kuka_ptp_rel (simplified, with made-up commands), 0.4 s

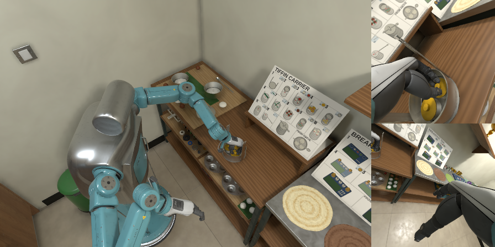R joints 63 74 -15 140 80 -102 53, 401 -313 1052, 0 0 -100, 100 0 0, 96, tips 15 -12 123, 21 106 124, 4 106 125. L joints 92 26 -100 83 44 -66 83, 639 136 802, 0 0 -100, -98 -18 0, 12, tips 15 -31 125, 24 -58 126, 7 -58 126. Torso joints 227. Base. Camera 496 -633 1947, -10 65 -75, 99 5 -9

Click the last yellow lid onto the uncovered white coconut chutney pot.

R: PTP_REL {A1 -0.05, A2 0.05, A3 0.04, A4 0.02, A5 0.02, A6 0.04, A7 0.00}
L: GRIP(30.8)
L: SET_thumb({thumb_x 1.0, thumb_y 7.2, thumb_z -1.2})
L: SET_index({index_x -0.6, index_y -9.0, index_z -1.2})
L: SET_middle({middle_x 0.0, middle_y -6.8, middle_z -1.0})
